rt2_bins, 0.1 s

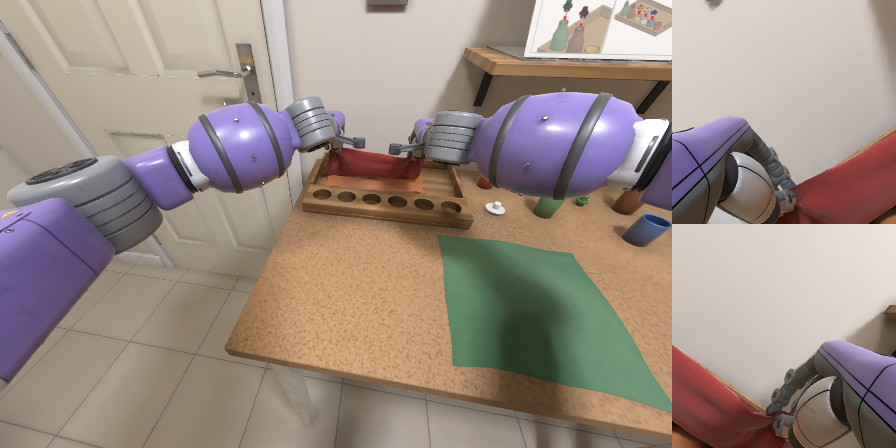R 773 -104 98, 49 -1 -87, 87 -2 49, 0, tips 15 47 121, 26 55 125, 4 56 124, -12 51 122. L 779 88 103, 48 -2 -88, -87 3 -48, 0, tips 17 -46 122, 20 -59 126, 4 -54 124, -13 -50 122. Base. Head 8 42. Camera 213 12 362, 74 10 -67, 14 -99 0

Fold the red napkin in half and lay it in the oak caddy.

0 128 128 131 128 128 128 255 128 128 128 128 128 128 128 128 128 128 128 128 127 129 130 128 128 128 255 128 128 128 128 128 128 128 128 128 128 128 128 128 128 128 128 128
